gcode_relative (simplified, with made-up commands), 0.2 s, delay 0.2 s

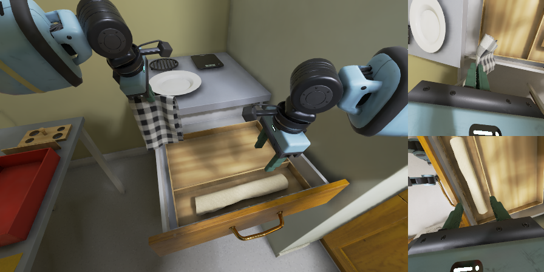R 460 -159 994, 9 11 -99, 98 15 10, 62. L 607 154 1081, 44 -6 -90, -89 -14 -43, 4. Base. Head 0 45. Camera 186 0 1336, 71 0 -70, 0 -100 0

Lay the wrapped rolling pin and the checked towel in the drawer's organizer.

T1 G91 G1 X-0.9 Y-2.0 Z11.5 A0.4 B-0.5 C-0.4 S61.7
T2 G91 G1 X13.4 Y-11.4 Z-4.0 A0.1 B-0.7 C0.9 S0.0
